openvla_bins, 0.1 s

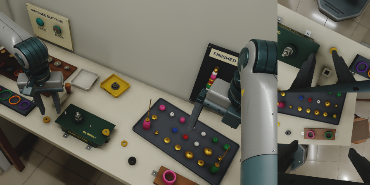R 191 118 616, -7 65 76, 83 46 -31, 128. L -309 60 891, -6 65 76, -99 5 -12, 42. Camera 822, 7 -65 -76

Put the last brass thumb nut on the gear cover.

128 128 128 128 128 128 255 125 131 134 131 103 99 83
